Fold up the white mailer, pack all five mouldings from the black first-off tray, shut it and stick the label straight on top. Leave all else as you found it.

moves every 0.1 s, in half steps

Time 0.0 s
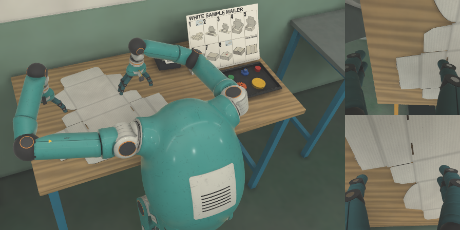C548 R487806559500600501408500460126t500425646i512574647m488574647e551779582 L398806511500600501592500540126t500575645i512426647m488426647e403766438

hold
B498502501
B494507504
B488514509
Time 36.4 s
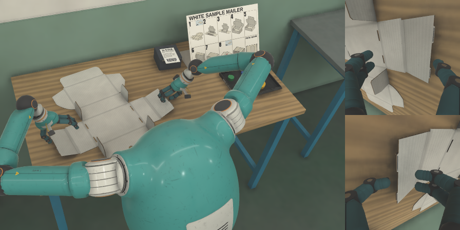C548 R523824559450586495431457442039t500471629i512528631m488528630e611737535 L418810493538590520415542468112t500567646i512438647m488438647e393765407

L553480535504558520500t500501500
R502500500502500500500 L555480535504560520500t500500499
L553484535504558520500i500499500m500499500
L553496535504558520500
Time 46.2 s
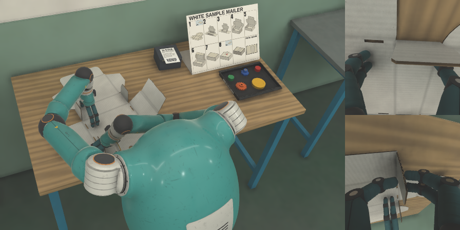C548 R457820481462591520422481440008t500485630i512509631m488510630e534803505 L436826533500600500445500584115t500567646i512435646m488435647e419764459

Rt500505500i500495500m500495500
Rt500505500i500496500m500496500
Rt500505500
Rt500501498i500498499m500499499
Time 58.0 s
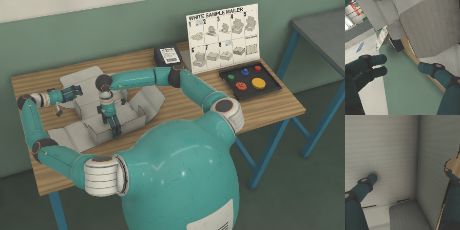C548 R462825512509598485553482417094t500444646i512556646m488555646e531762533 L425808543577527557451583527050t500534631i512467632m488467632e415782444

L502518498
hold
hold
Lt500497505i500507504m500507504
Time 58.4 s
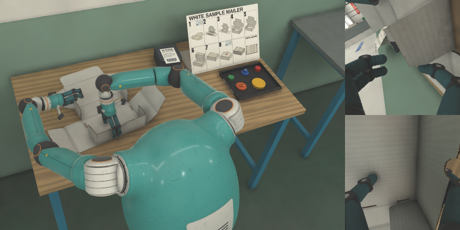C548 R462825512509598485553482417094t500444646i512556646m488555646e531762533 L426810543577527557451583527050t500534631i512467632m488467632e415783444

Lt500487503
Lt500486502i500507504m500507504
Lt500485500i500507503m500507503
Li500507503m500507503
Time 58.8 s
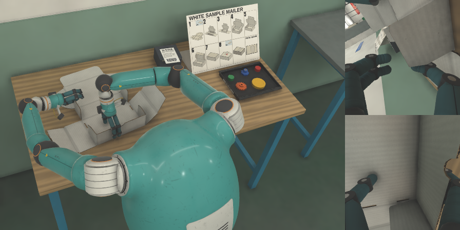C548 R462825512509598485553482417094t500444646i512556646m488555646e531762533 L426810543577527557451583527030t500521634i512474637m488474637e415783444

Li500507503m500507503
Li500506503m500506503
Li500503503m500503503
Lt500501501i500500503m500500503
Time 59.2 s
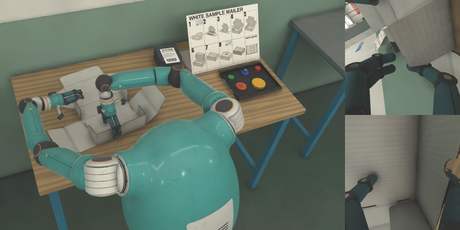C548 R462825512509598485553482417094t500444646i512556646m488555646e531762533 L426810543577527557451583527018t500516635i512481640m488481641e415783444

Lt500502502i500497503m500497503
Lt500503503i500496503m500496503
Lt500504505i500496503m500496503
Lt500508508i500495503m500496503
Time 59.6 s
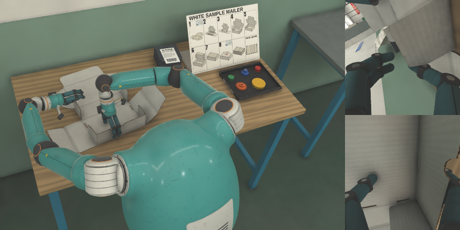C548 R462825512509598485553482417094t500444646i512556646m488555646e531762533 L426810543577527557451583527025t500519638i512477644m488477644e415783444

hold
L500500500t500506504
hold
hold
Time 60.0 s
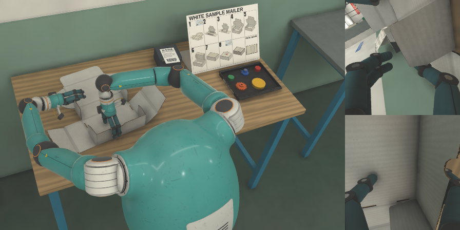C548 R462825512509598485553482417094t500444646i512556646m488555646e531762533 L426810543577527557451583527036t500527645i512474646m488474646e415783444

hold
L502512502500502500500
L506520499502504502500
L507510494505504503500
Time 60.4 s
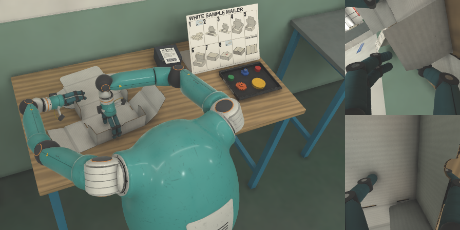C548 R462825512509598485553482417094t500444646i512556646m488555646e531762533 L426812542578527557450582529036t500527645i512474646m488474646e416783445

L508496488509504504500t500501501
L510488481511504504500
L512486479513502505500t500500501
L513486475515502505500t500498500
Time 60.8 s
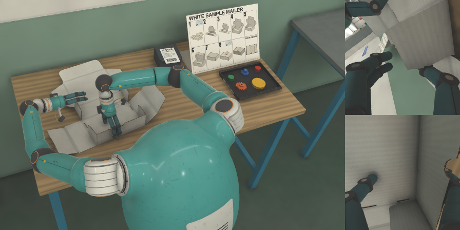C548 R462825512509598485553482417094t500445646i512556646m488556646e531762533 L428808539578525557447576539039t500530646i512474646m488474646e414786439

L518484469517506504500t500495500
L519484465519506504500t500493499e498532455
L520484463522506505500t500491498
L520488463520510506500t500491497
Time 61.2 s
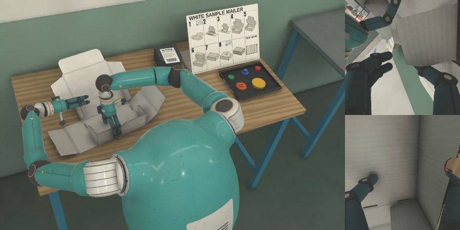C548 R463825512509598485554482417093t500445646i512556646m488556646e531762533 L432804532580520557446566552034t500525646i512474646m488474646e413792430

L520492461518512506500t500493496
L522496460518514508500t500497497
L521502458517516511500t500502499
L521506458515518511500t500507502
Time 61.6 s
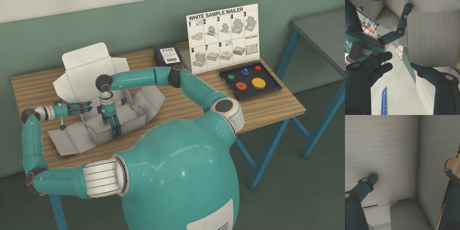C548 R463824512509598485554482417093t500445646i512556646m488556646e531762533 L436803524584519551448554566033t500524643i512474646m488474646e412795424

L520508459514518509500t500510504
L520514461516512509500t500510504
L519518465517506511500t500507504
L516522472514502509500t500502503
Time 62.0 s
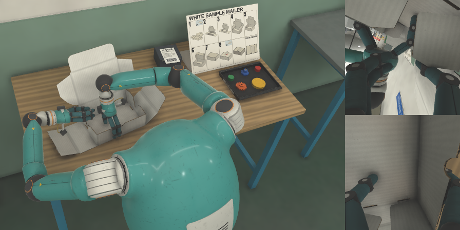C548 R463825512509598485554482417093t500445646i512556646m488556646e531762533 L440804516586520547449539576042t500533648i512474646m488474646e412797418

L514522479510500508500t500496501
L511522483508500507500t500491498
L507520486509502504500t500491495
L506518490514500507500t500496495
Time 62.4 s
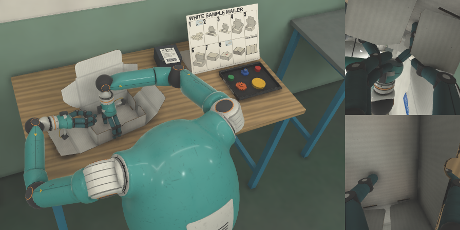C548 R463825512509598485554482417093t500445646i512556646m488556646e531762533 L442807513585521549447529580032t500523645i512474646m488474646e413800412

L505516497517500511500t500500495
L502516500516500509500t500505497
L502516500512500508500t500509500
L500516500508500507500t500512504
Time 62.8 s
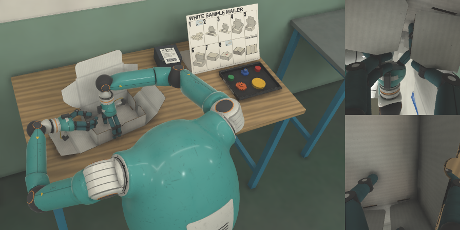C548 R463824512509598485554482417094t500445646i512556646m488556646e531762533 L443809512583521552445514582035t500526642i512474646m488474646e415802410

L498518502505500503500t500508505
L498518502502500500500t500502505
Lt500497504
Lt500497504
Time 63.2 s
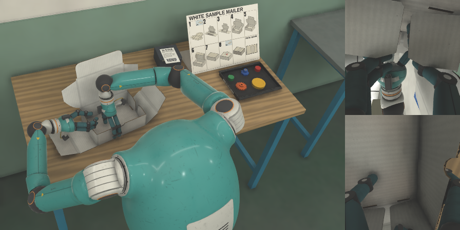C548 R463824512509598485554482417094t500445646i512556646m488556646e531762533 L443809512583521552445510583035t500526647i512474646m488474646e415803410

hold
L498512500t500502500i500500501
Lt500506499i500504501m500503500
Lt500512499i500507501
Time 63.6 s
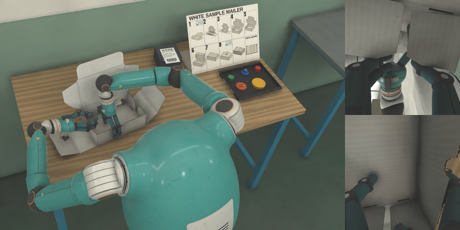C548 R463824512509598485554482417094t500445646i512556646m488556646e531762533 L443809512583521552445511583033t500525647i512475647m488475646e415803410

Lt500516499i500510500
Lt500517500i500510499
Lt500514501i500503499
Lt500508502i500497499
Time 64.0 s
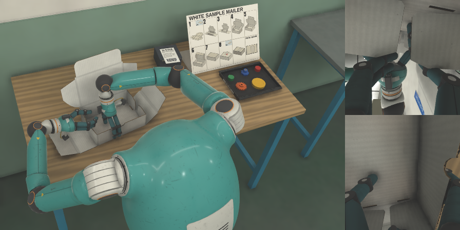C548 R463824512509598485554482417094t500445646i512556646m488556646e531762533 L443809512583521552445510583042t500539648i512483647m488477646e415803410

Lt500501503i500494500
hold
Li500497500
Li500498500
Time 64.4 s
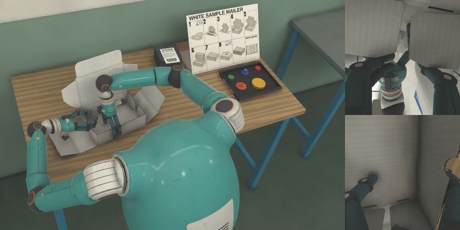C548 R463824512509598485554482417094t500445646i512556646m488556646e531762533 L443809512583521552445510583042t500536650i512478646m488477646e415803410

hold
hold
R505508497t500502500i500498500m500498500
R507498494t500510500i500491501m500491501
R510478490t500522500i500483501m500484501
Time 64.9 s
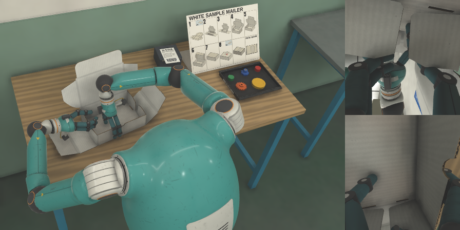C548 R463824511510598484553481417090t500446646i512553647m488553647e531762533 L443809512583521552445510583042t500536650i512477647m488477646e415803410

R509456486t500529497i500477499m500478499
R509434486t500524496i500480498m500480498 Li500502500
R512420487t500486500i500500495m500500496 Li500503500
R526410496t500486499i500509500m500508500
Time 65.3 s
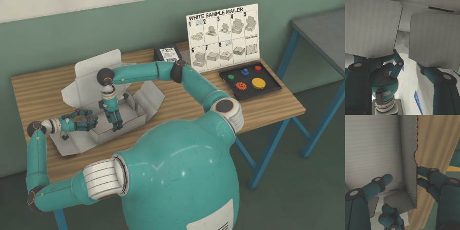C548 R466810508510598483553480418045t500471644i512533645m488533645e533756535 L443809512583521552445510583042t500536650i512477647m488477646e415803410

R533428503t500490494 Li500503500
R519466504
Rt500504493
Rt500503495m500501500
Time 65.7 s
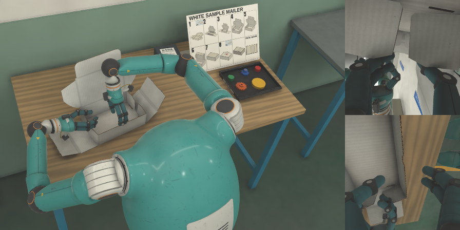C548 R470801508510598483553480417065t500461638i512543646m488543646e536751538 L443809512583521552445510583042t500536650i512478647m488477646e415803410

R498500500500500500500 L498502500500500500500
Rt500506502i500492499m500492499
Rt500513502i500484498m500484498 Li500498499
Rt500519499i500479497m500479497 Lt500501501i500497500
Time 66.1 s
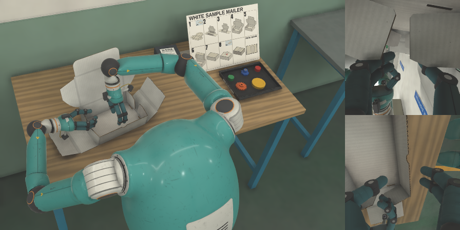C548 R470800509510598483553480417052t500468637i512537645m488537645e536751538 L443808513582521553445509583044t500539650i512478647m488477646e415802410

R500502500i500485497m500485497 Lt500502501i500496499
Rt500509497m500492498 Li500497500
Rt500503499m500498499 Lt500501501i500499500
R503500503500502500500t500480501i500514494m500514494 Lt500501501i500501501
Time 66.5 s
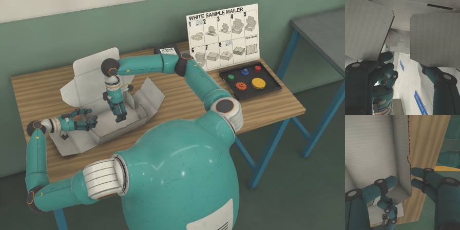C548 R470800508510598483553480417023t500483635i512522643m488522643e536751538 L443808513582521553445510583048t500541651i512474646m488477646e415802410

R522480516498514502500t500480500 L502516498495500497500
R543458529495528505500i500512494m500512494 L503524497493500495500
R549456536493534506500t500494499i500505497m500505497 L503524497i500504499
R545464537493536506500t500503503i500497500m500497500 L502524498495500497500i500505499
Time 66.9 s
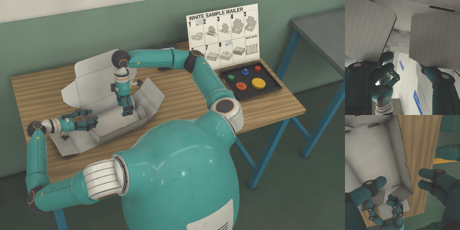C548 R478793514504598479538479410054t500464635i512535636m488535636e547748542 L443809513583521552445512583046t500540652i512476647m488477646e415802410

R539476538495534507500t500497503i500500499m500500499 Li500506499
R540486542495534507500t500500501i500499499m500499499
R543498546495534507500t500499497i500502499m500502499 Li500501500
R546506549495534507500 Li500496501
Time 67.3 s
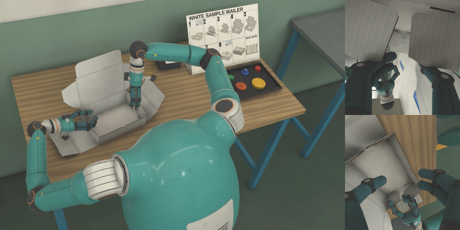C548 R487790522492597476515478404053t500464636i512534635m488534635e564748545 L443809512583520552445512583042t500539652i512482646m488477646e415802410

R546510549495534505500
R543508548495534507500
R543508548495534507500
R545510547495534507500
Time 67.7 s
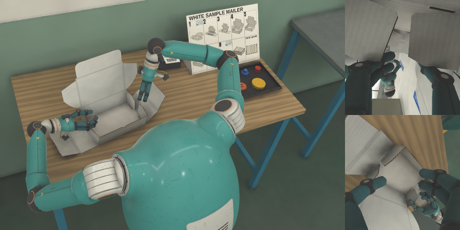C548 R497791533480595477491475404054t500464634i512535635m488535635e582748545 L443809512583521552445512583043t500538652i512479647m488477646e415802410

R545510547495536507500
R543510548495536507500
R544510550495534507500
R543510548495534507500
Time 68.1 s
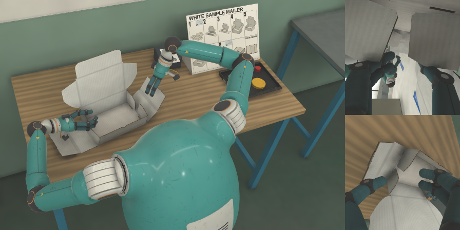C548 R507793543469593480467470410054t500464634i512535635m488535635e598748541 L443809512583521552445512583044t500538652i512479647m488477646e415802410

R543508548495534507500
R543510548495534507500
R543510548495534507500
R543514546495534507500
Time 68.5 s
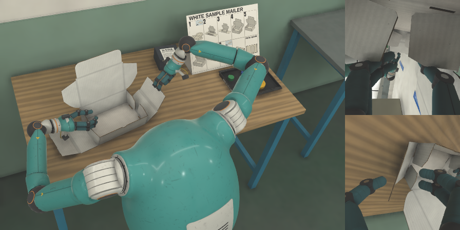C548 R517795553459590486447465423054t500464634i512535635m488535635e610745535 L443809512583521552445512583044t500538652i512479647m488477646e415802410

R539524545496534509500
R534536542495534507500
R523554530495528505500
R510562516497518505500
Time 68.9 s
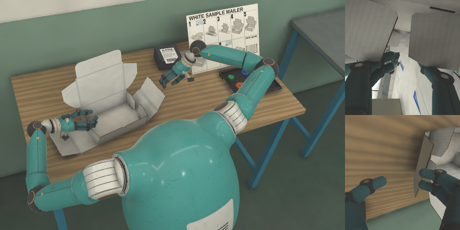C548 R524803562452587494433459439054t500464634i512535635m488535635e618744531 L443809512583521552445512583044t500538652i512479647m488477646e415802410

R504542507500510502500
R500514502
R498502500
hold
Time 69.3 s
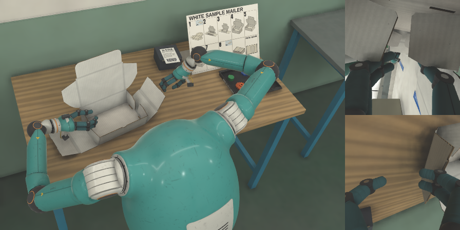C548 R524808563451587496430458442054t500464634i512535635m488535635e618746530 L443809512583521552445512583044t500538652i512478647m488477646e415802410

hold
hold
hold
R496500501
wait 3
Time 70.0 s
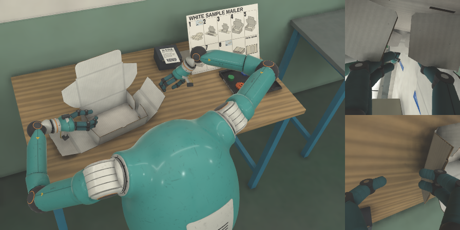C548 R524808562451587496430458442054t500464634i512535635m488535635e618746530 L443809512583521552445512583044t500538652i512478647m488477646e415802410

R468500493500496500500
R437496483500494500500
R428488471
R432478462500498498500
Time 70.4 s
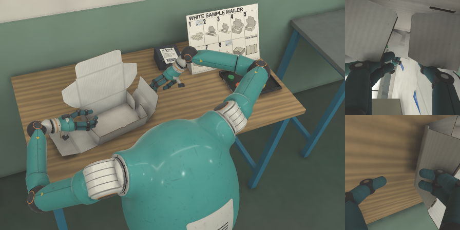C548 R512806557451587495432458440054t500464634i512535635m488535635e612750534 L443809513583521552445512583044t500538652i512478647m488477646e415802410

R430478454
R428484452
R428496452
R428504452
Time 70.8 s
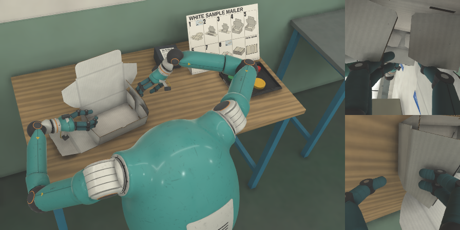C548 R496803547451587495432458439054t500464634i512535635m488535635e601753539 L443809512583521552445512583044t500538652i512478647m488477646e415802410

R437512457503502495500
R447518465508504490500e434510517
R464522475509504486500
R481524488509504486500
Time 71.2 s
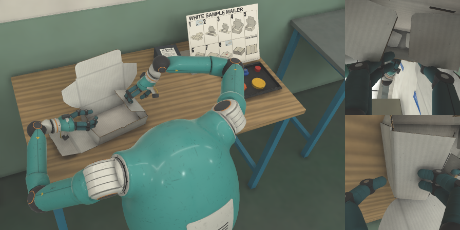C548 R487807540458591500428467439053t500464634i512533634m488535635e587756543 L443809512583521552445512583044t500538652i512478647m488477646e415802410

R490528494509504486500i500504501
R495530497510504488500
R498532498506504490500i500504502
R500532500504502491500
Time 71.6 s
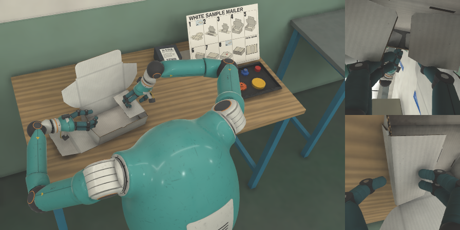C548 R486812539465594507424476440054t500464634i512534634m488535635e581758543 L443809512583521552445512583044t500538652i512478647m488477646e415802410

R503532503505502493500i500504503
R505530505i500504503
R508528507503500495500i500504504
Ri500503505
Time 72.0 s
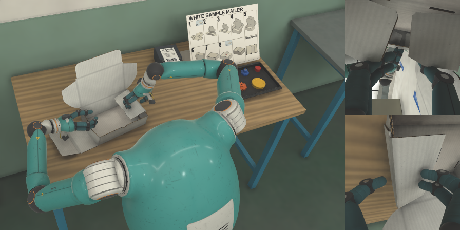C548 R487813540466594508424477440056t500464634i512538632m488535635e581759543 L443809512583521552445512583043t500538652i512479647m488477646e415802410

Ri500502506
hold
R502524502i500501507
R498516498501502496500i500500507
R495506497i500500507
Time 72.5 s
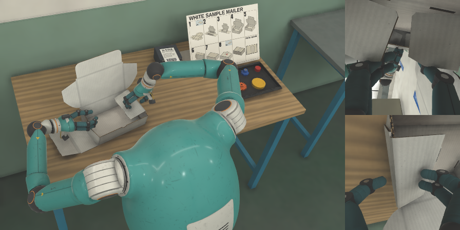C548 R487813539466594507423477440055t500464634i512536634m488535635e581759543 L443809512583521552445512583043t500538652i512479647m488477646e415802410

R496496499500500500500i500501507 L502522500498498498500
R501486504498498502500 L502524500500494500500
R508478510497496505500 L502524500500492500500
R513476513497498507500i500499500 L502524498500494498500i500497500
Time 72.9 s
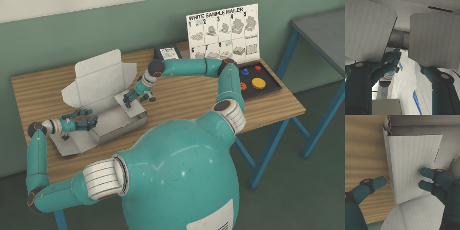C548 R487810540464593505425474440055t500464634i512538640m488535635e583758543 L443809513581521555442510581043t500538652i512479647m488477646e415803409

R510486510i500499498 L503526497500496498500i500496500
Ri500499497 Li500494500
Ri500499497 Li500492500
Li500491501
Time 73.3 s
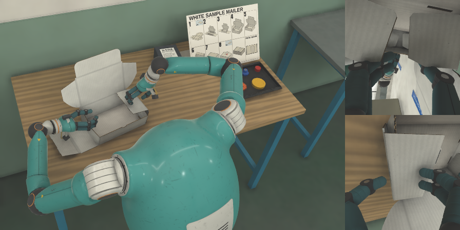C548 R489807541462592504425472440054t500464634i512536637m488535635e585756543 L443809513580521556441510580045t500539652i512477646m488477646e416803408

Ri500500498
hold
R498504500
hold
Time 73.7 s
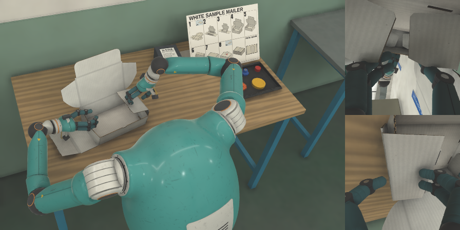C548 R489808541462592504425472440054t500464634i512535635m488535635e585756543 L443809513580521556441510580047t500539652i512473647m488477646e415803408

hold
hold
Li500508502m500508501
hold
